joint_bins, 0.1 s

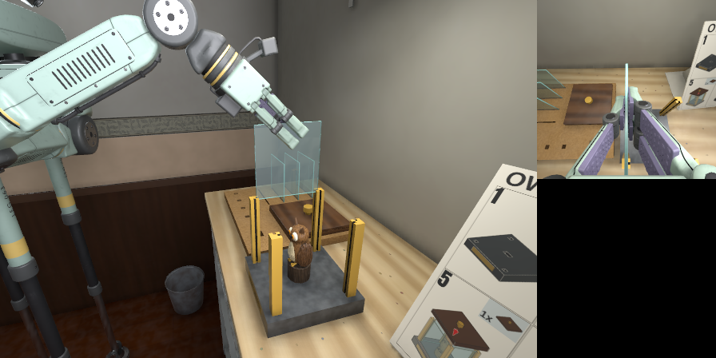R joints 93 95 -63 91 -82 70 -2, 736 -386 285, 73 3 -68, 4 -100 0, 2. Torso joints 619. Base. Camera 583 -835 378, 22 91 -35, 97 -24 -1

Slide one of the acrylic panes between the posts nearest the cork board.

129 126 127 131 127 127 128 0 128 128 128 128
